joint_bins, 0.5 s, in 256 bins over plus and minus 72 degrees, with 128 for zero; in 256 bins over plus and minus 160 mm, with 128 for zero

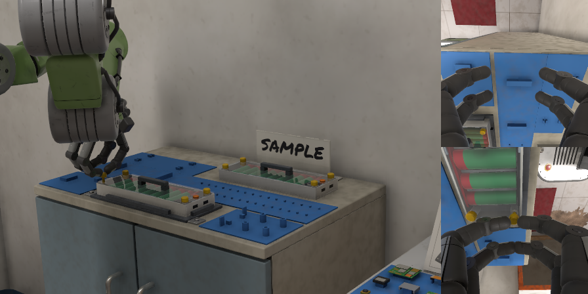R joints -43 0 23 84 143 125 1, 376 122 43, 0 18 -98, -100 1 0, 7, tips 18 -11 131, 18 11 131, -18 6 130, -18 -6 129. L joints 8 -3 42 68 129 136 -60, 506 260 67, 0 0 -100, 100 -1 0, 59, tips 18 38 139, 18 -38 138, -18 -38 139, -18 37 138. Torso joints 808. Base. Camera -505 -939 427, 74 63 -24, 64 -77 -4

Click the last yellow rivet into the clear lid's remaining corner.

128 129 125 127 132 122 131 0 128 128 128 128 128 128 128 128 128 128 128 128 128 128 128 128 128 128 128 120 128 128 128 128 128 128 128 128 128 128 128 128 128 128 128 128
